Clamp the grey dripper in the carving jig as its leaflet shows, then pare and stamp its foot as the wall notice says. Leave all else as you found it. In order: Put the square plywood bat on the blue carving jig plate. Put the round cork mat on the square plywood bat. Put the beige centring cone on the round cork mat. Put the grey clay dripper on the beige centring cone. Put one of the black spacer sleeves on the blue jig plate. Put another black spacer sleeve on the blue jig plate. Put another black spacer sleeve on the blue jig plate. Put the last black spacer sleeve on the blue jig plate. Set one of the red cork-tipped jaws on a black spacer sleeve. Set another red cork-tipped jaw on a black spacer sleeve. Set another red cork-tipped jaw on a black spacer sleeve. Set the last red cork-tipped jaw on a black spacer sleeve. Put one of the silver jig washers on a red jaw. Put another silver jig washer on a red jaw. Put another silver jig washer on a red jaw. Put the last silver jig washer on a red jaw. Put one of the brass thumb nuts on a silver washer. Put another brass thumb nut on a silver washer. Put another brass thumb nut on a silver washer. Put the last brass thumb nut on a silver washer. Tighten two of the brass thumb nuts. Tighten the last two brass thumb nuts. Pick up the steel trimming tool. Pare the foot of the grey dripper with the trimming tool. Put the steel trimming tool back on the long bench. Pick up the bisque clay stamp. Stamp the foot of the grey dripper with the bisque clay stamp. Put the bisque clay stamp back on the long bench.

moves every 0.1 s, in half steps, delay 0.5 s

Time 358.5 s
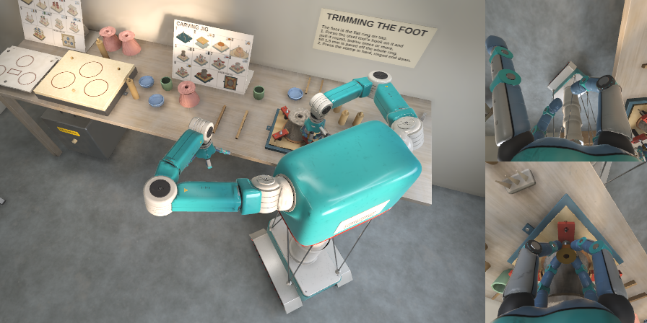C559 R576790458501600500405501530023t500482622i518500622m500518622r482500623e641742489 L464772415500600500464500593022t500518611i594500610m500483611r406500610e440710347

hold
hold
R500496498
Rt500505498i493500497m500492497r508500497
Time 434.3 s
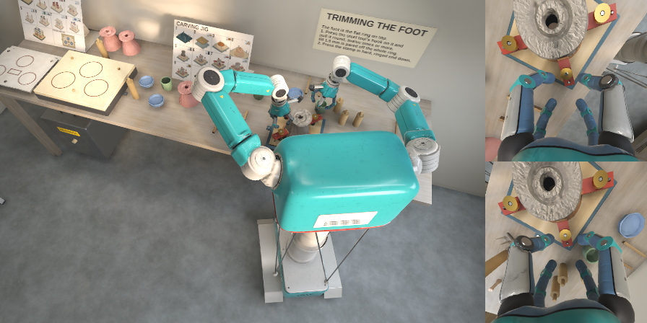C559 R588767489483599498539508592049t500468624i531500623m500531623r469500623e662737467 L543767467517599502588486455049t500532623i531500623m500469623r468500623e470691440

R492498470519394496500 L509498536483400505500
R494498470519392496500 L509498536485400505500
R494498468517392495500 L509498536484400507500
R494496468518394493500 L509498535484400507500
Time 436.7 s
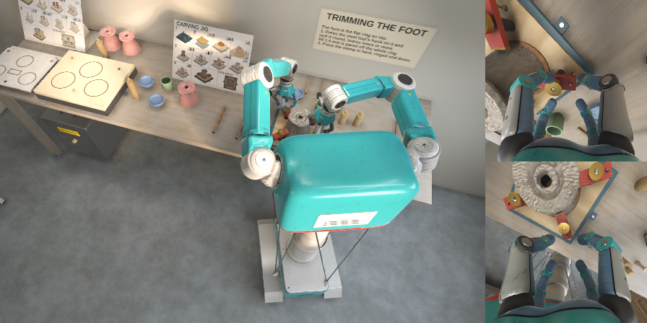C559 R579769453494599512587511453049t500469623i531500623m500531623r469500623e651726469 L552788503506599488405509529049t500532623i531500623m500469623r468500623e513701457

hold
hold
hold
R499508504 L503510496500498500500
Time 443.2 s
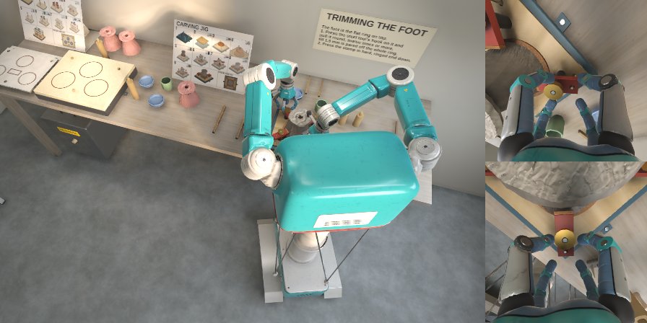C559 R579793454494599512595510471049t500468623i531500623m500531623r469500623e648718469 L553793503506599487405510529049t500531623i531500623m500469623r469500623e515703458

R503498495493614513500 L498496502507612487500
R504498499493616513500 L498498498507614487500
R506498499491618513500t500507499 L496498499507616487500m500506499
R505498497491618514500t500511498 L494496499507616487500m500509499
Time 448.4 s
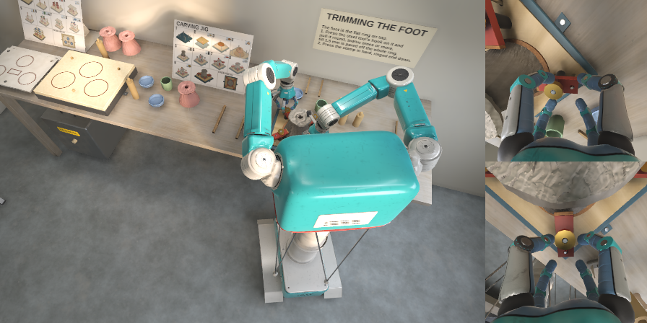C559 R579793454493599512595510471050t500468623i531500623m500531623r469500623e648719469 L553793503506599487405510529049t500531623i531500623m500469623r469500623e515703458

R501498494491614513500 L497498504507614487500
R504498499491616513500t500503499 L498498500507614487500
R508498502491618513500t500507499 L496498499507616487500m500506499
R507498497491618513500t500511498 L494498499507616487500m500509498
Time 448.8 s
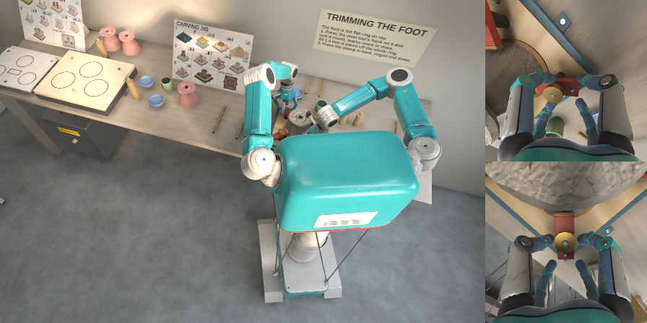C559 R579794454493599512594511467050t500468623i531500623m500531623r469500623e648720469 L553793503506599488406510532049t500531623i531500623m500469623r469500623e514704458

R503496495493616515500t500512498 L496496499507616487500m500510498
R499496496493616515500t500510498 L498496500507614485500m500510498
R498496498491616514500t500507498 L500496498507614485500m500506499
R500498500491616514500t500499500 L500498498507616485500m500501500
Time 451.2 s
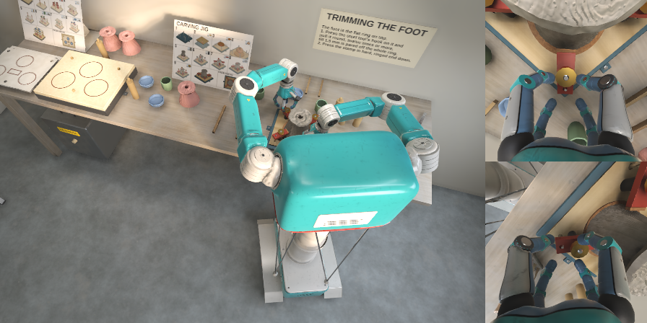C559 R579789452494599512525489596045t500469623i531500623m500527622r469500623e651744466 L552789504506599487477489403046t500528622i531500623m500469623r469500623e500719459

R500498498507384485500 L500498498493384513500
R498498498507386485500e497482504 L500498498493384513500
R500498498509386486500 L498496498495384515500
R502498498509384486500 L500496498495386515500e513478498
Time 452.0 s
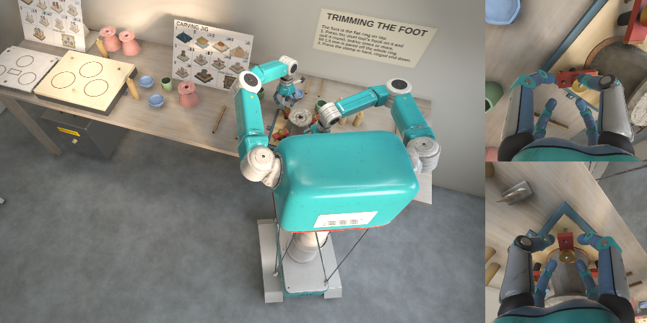C559 R579788452493599512401492515049t500469623i531500623m500531623r469500623e651732469 L552788505507599487599492488049t500531623i531500623m500469623r469500623e503714459

R500496498507384485500 L500496498493384515500
R500496498509384486500 L500496498495386513500
R500498498509384486500 L500496498495386513500e515478497
R500498498509384486500 L500496498493386515500
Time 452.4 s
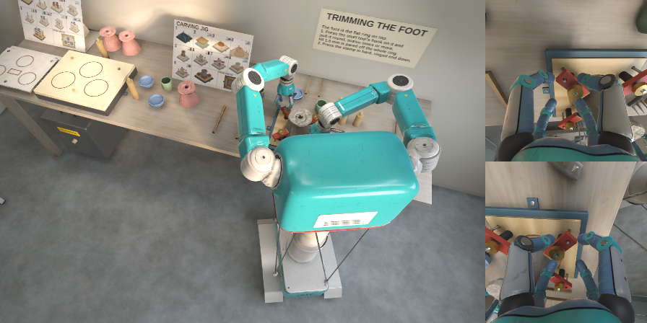C559 R579788452493599512418502443049t500469623i531500623m500531623r469500623e651727469 L552788505507599488582502558049t500531623i531500623m500469623r469500623e505710459

R500498498509384486500 L500496500493384515500
R500500498507386485500 L500500498493384513500
R498504502507386487500 L501504494493386513500
R497512505507392487500 L504512489493394513500e527484495
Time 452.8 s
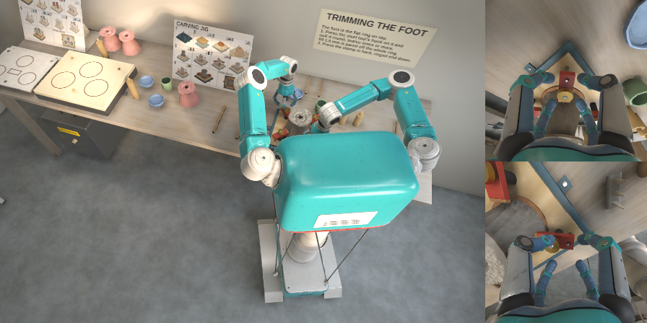C559 R579788452494599512499512401049t500469623i531500623m500531623r469500623e650721469 L552788505507599488500512599049t500531623i531500623m500469623r469500623e508706458

R496520507506432493500 L506520489496432509500e523496498
R497526505503474496500 L504524493
R498518502 L499518494
R498504500500500500500
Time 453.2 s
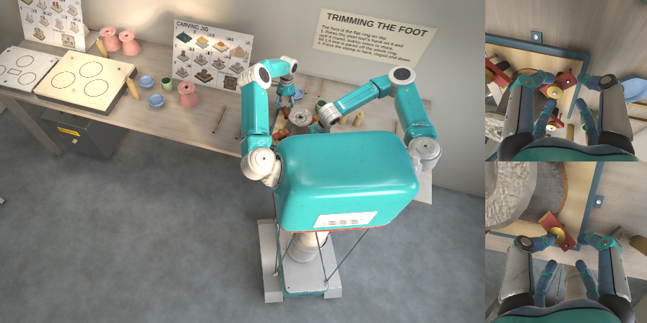C559 R579788452494599512575513435049t500469623i531500623m500531623r469500623e649717469 L552788505507599488424513564049t500531623i531500623m500469623r469500623e511703458

R500496498 L500496498
hold
R500498498500508502500 L500498500500508500500
R501498496497548505500 L500498502503546495500
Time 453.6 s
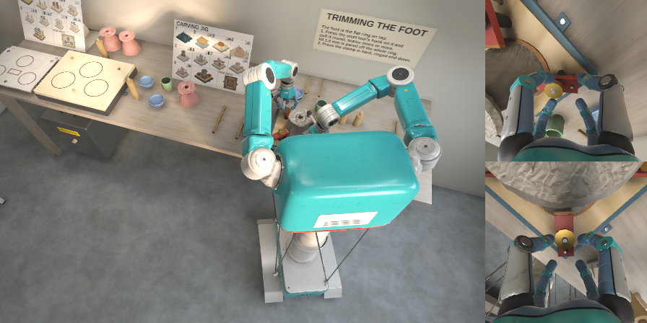C559 R579793454494599512595509471049t500468623i531500623m500531623r469500623e647718469 L553793503507599487405510528049t500531623i531500623m500469623r469500623e514703458

R503496495494590511500 L499496504506588489500
R503498495493610513500 L498496502507610487500
R504498501493616513500 L496498499507616487500
R506498501491618513500t500507499 L494498499507616487500m500506499
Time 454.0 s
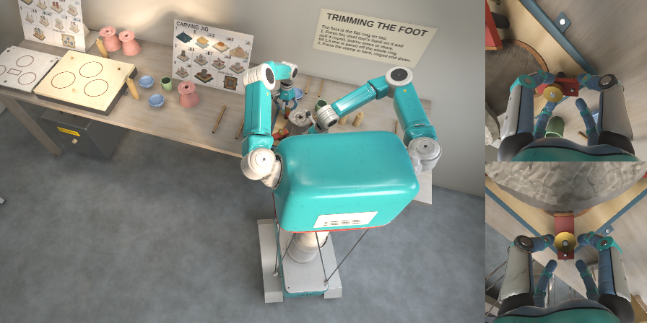C559 R578794454494599512595510470049t500469623i531500623m500531623r469500623e648719469 L553793503506599487405510529049t500531623i531500623m500469623r469500623e514703458

R505498497491618514500t500511498 L494498499507616487500m500509499
R503498495491616514500t500511498 L496498499507614487500m500511498
R501498496491616514500t500510498 L500496500507614485500m500510498
R500496498493616513500t500507498 L500496498507616485500
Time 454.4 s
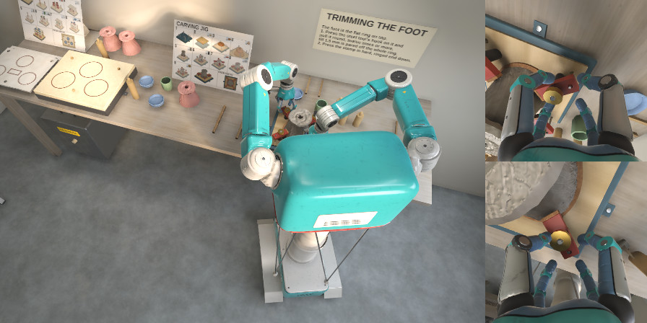C559 R578793453493599512566514426056t500462624i531500623m500531623r469500623e648722469 L553793503507599488434514574054t500531623i531500623m500464624r469500623e512706458

R500496498493616513500t500499500 L500498498507616485500m500501500e490512500
R502498502493616513500t500496501 L498500498507614487500m500497501
R504498503491616514500 L496498497507614487500r505500499
R504498499491616514500r510500499 L494498499507616487500r508500498
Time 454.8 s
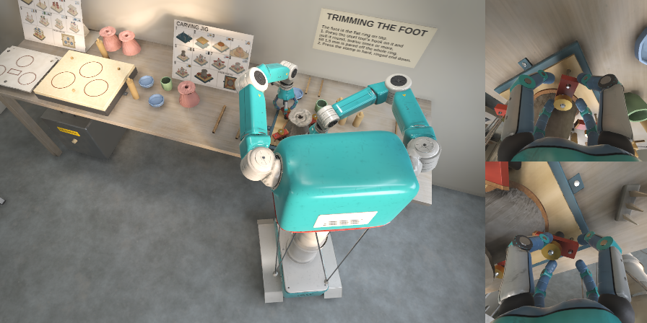C559 R579794453493599512486511402050t500467623i531500623m500531623r469500623e651728469 L552793503506599488513512598050t500531623i531500623m500467623r469500623e507710459

R503498496491616514500r512500498 L494498499507616487500m500498500r510500498
R501496496491616514500r512500498 L498496502507616487500r510500498
R500496498493616515500r509500498 L500498500507616487500r507500499
R498498498493616515500r503500499 L502498498507614485500r501500500
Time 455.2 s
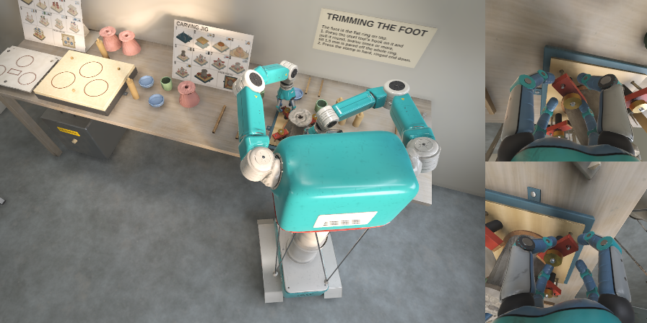C559 R578794453493599512416501445047t500471622i531500623m500531623r461500624e651735468 L553793503507599488583501556046t500531623i531500623m500472622r462500624e505713459

R500498500491616514500r498500501e498534489 L501498496507614485500r498500501
R504498503491616513500m500496499r496500501 L496498497507616487500r497500501
R504498501491616513500m500492499r496500501e501512494 L494498499506616489500t500495499e496506501
R503498496491616514500m500490498e502502498 L494498501507616487500t500492498
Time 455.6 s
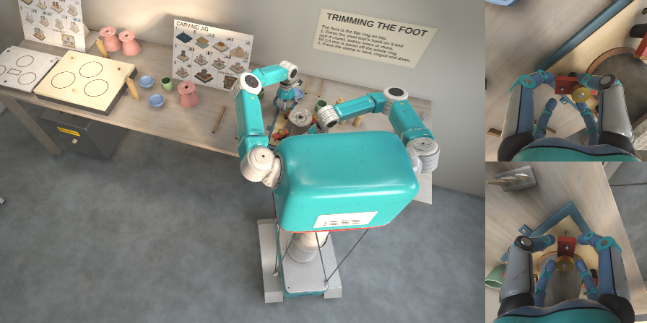C559 R579793453493599512408489537049t500469623i531500623m500532623r471500623e652745466 L552793504506599488593490464049t500531623i531500623m500469623r470500622e502718459

R503494496493608513500m500489498e502494502 L496494501507608487500t500491498r499500500
R501480494496568509500m500490498 L498478502504568493500t500491498
R501464494500518502500e497460514 L498462502500518498500t500496499
R504470493503458495500m500501500e500438518 L497466504497456505500t500501500
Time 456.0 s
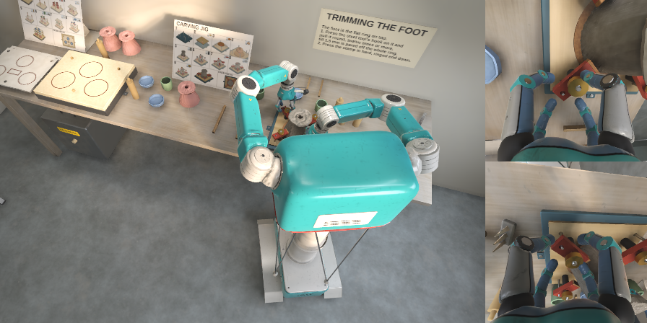C559 R579794453494599512468487594057t500469623i531500623m500539624r471500623e652751464 L553793503507599488533486407055t500537624i531500623m500468623r470500623e501721459

R504484493506410489500m500504501e503442515 L497484504496410511500t500503501
R503494495507388485500 L500494502495390513500t500503501
R502496498507386485500 L500496500495386513500
R500496500507386485500 L498496498493384513500
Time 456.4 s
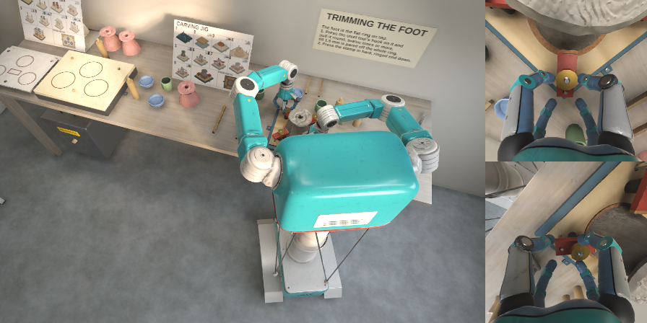C559 R579792453494599513528490595047t500469623i531500623m500529623r469500623e652750464 L552792504506599488474490404048t500529622i531500623m500468623r469500623e501721459

R500498498509386486500 L500498498493384513500e510484502
R500498498509384486500 L500498498493386515500
R500498498509384486500e498486502 L500496498495386515500
R500498498509386486500 L500496498495386513500
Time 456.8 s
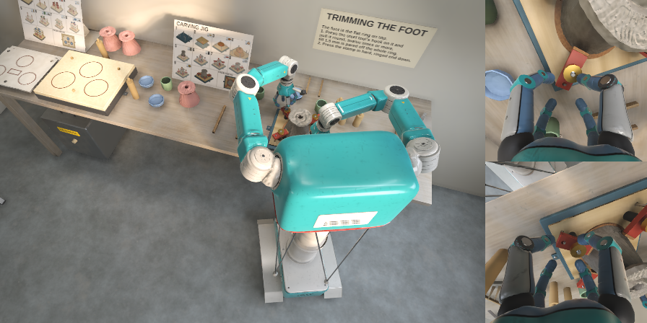C559 R579788452493599512476486596048t500469623i531500623m500530623r469500623e652739467 L552788505506599488526486404049t500531623i531500623m500468623r469500623e501717459

R500498498507386485500 L500496498493384513500
R500496498507384485500 L500496498493384513500
R500498498509384486500 L500498498493386515500
R500498498509384486500 L500496498495386515500e515480499
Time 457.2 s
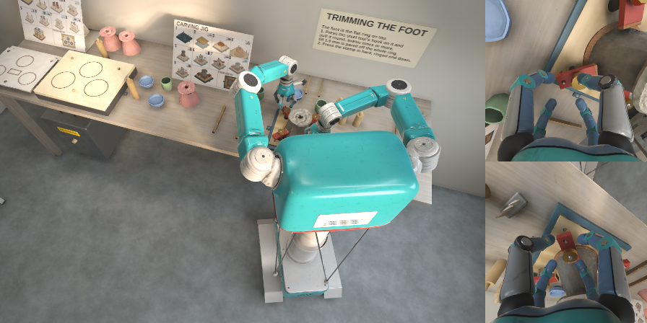C559 R579788452493599512407489535049t500469623i531500623m500531623r469500623e652732469 L552788505506599487594490467049t500531623i531500623m500468623r469500623e503714459

R500498498509384486500 L500496498495386515500
R500496498509386486500 L500496498493386513500
R500496498507386485500 L500498498493384513500
R500498498507384485500 L500496498495384515500e519480498
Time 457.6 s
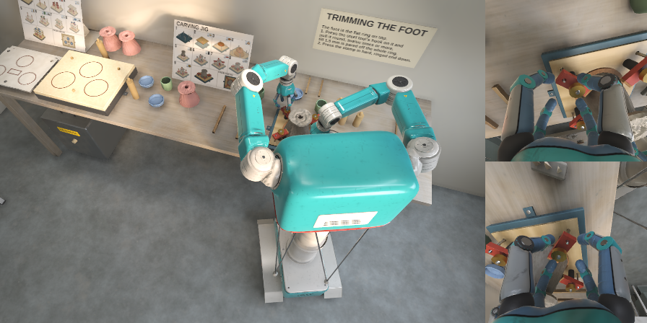C559 R579788452494599512407499462049t500469623i531500623m500531623r469500623e651728469 L552788505507599487592499540049t500531623i531500623m500468623r469500623e504712459

R500498498509384487500 L500496498495386515500
R500498498509384487500 L500496498493386513500
R500498500509384486500 L500498498493384513500
R497504504509386486500 L501504494493386513500e525482497
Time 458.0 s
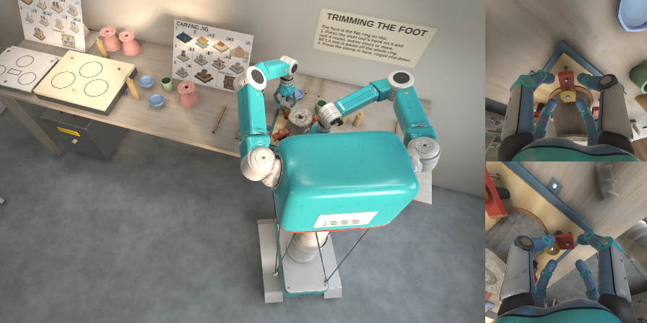C559 R579788452493599513467510406049t500469623i531500623m500531623r469500623e650723469 L552788505506599487531510594049t500531623i531500623m500468623r469500623e506708458

R497512505507394487500 L504512491495394513500
R497522505504432491500 L504520489496432509500
R497526504503474496500 L504526493
R498516502 L501518494500496500500
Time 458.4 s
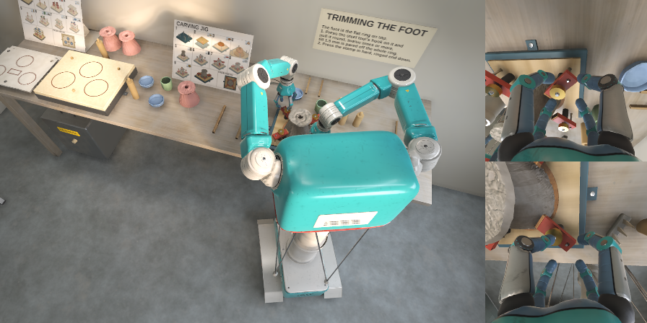C559 R579788452493599512559514421049t500469623i531500623m500531623r469500623e649717469 L552788505507599487440514579049t500531623i531500623m500468623r469500623e511703458

R500504500500500500500
L500496498
hold
R500498498500508502500 L500498500500508500500
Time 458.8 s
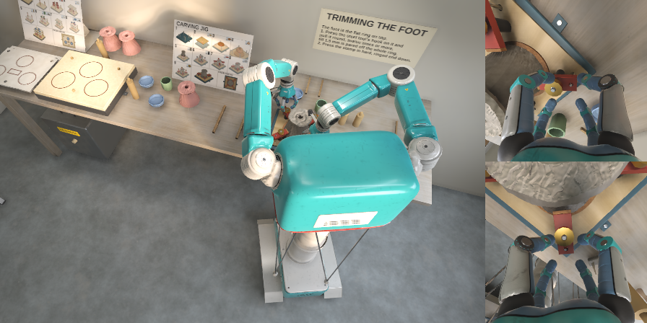C559 R579791453494599512594510468049t500469623i531500623m500531623r469500623e648717469 L553791503506599488405510530049t500531623i531500623m500468623r469500623e514702457

R501498496497546505500 L500498500503548495500
R501496494494590511500 L498496502504590489500
R503496496493610513500 L495496503507610487500
R504498501493616513500 L498498502507614487500
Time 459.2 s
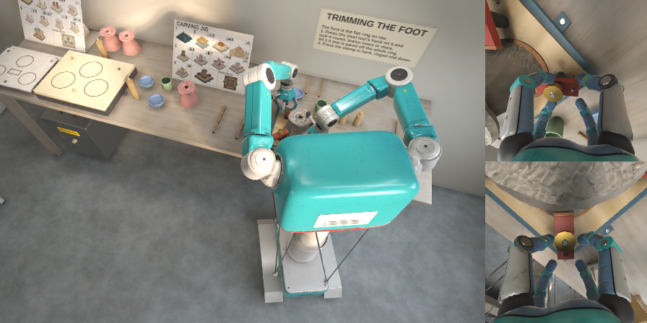C559 R579794454494599512595510471049t500469623i531500623m500531623r469500623e647718469 L553793503507599488405510528049t500531623i531500623m500468623r469500623e515703458

R506498499491618513500t500507499 L496498499507614487500m500507499
R505498495491618514500t500510498 L494498499507614487500m500509499
R503498495493616515500t500511498 L496498499507616487500m500511499
R501498496493616515500t500511498 L500496500507616485500m500511498
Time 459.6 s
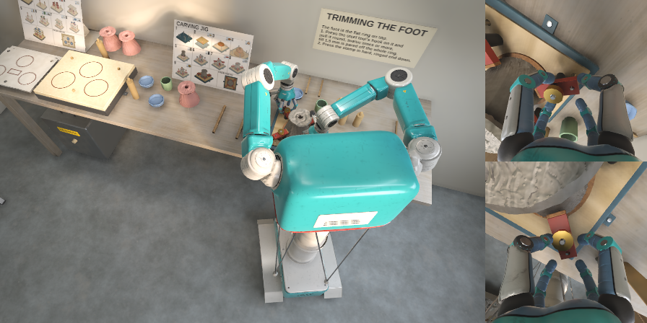C559 R578793453493599512573513433053t500464624i531500623m500531623r469500623e648722469 L553793503507599488427514567053t500531623i531500623m500464624r469500623e512706458

R500496498491616514500t500507498 L500496498507616485500
R500498500491616514500t500499500 L500498498507614485500m500501499
R502498502491616513500t500496501 L498500498507614487500m500497501
R504498501491618513500r506500499e503526496 L496498499507616487500m500496501e492510500
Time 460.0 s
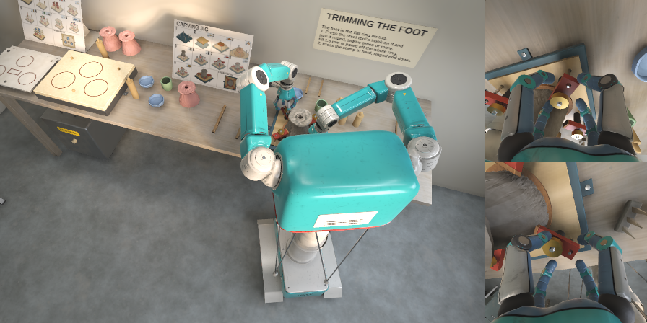C559 R579794453493599512507513401054t500463624i531500623m500531623r469500623e650726469 L553793503506599487491513599055t500531623i531500623m500463624r469500623e508709459

R504498499491618513500r510500498 L494498499507616487500r507500499
R505498497491616513500t500499500r513500498 L496496499507616487500r510500498
R501496496493616515500r512500497 L496496499507616485500m500499500r511500498
R498496498493616515500r509500498 L498498498507614485500r508500498
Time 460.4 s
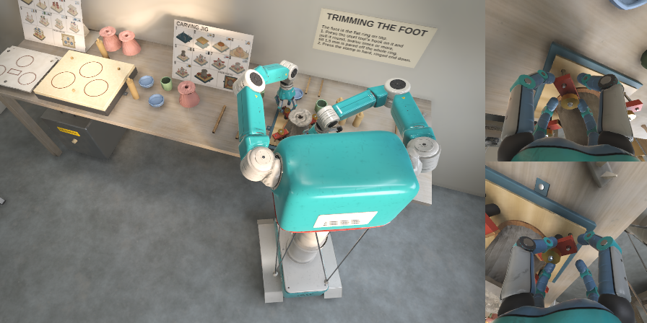C559 R578794453493599512430503429045t500473622i531500623m500531623r463500624e651733468 L553793503507599488569504572045t500531623i531500623m500473622r465500624e505713459

R500498500493616515500r501500500 L500498498507614485500r502500499
R502498502493616515500r497500501 L500498498507616487500r498500501
R504498501491616514500r496500501 L496498497507616487500
R506498501491616513500m500492499e503518495 L494498499507616487500t500494499r497500501
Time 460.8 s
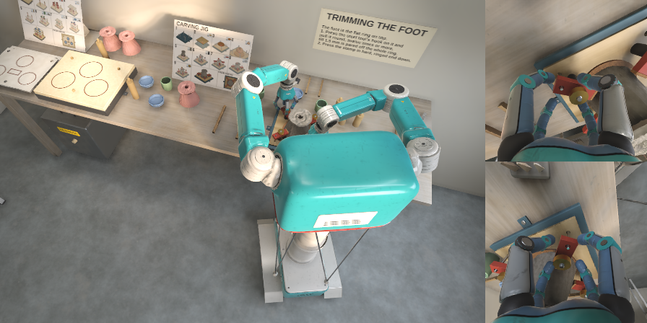C559 R579794453494599512402492517049t500469623i531500623m500531623r468500623e652741467 L553793503506599487598492485048t500531623i531500623m500469623r467500623e503717459

R502498498491616514500m500489498e500506498 L496498501507614487500t500492498
R500498498493608513500m500488497r499500500e502494502 L496494501507608487500t500491498
R494496507496566509500m500491498 L498478502506568493500t500492498
R491492516501520504500 L500462502502518498500t500497499
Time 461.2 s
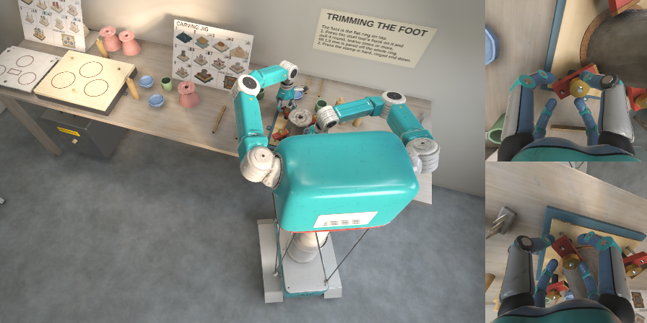C559 R578793453493599512449486585057t500469623i531500623m500539624r471500623e652750464 L553793503507599488553486416055t500537624i531500623m500469623r471500623e501720459

R488492520504496503500m500501500 L499468504497458505500t500501500
R488494520505490503500m500503501 L497484504494410511500t500503501e508480500
L498494502493390513500
R499498504 L500496500495386513500
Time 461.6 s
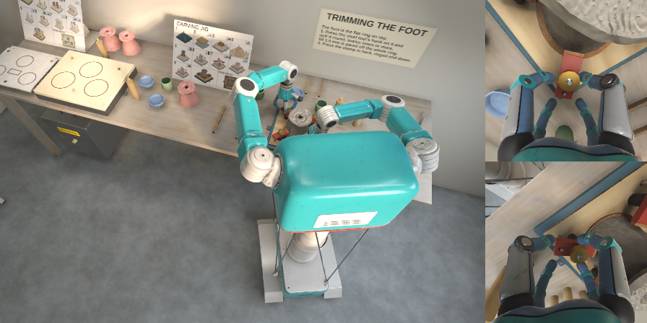C559 R579794453494599513525489596048t500469623i531500623m500531623r469500623e652750464 L552793504507599487477489403048t500530623i531500623m500469623r469500623e500721459

L500496498495384515500
Rm500501500 L500496498493384515500
L500498498493386513500
Re498500500 L498498498495386513500e508482500
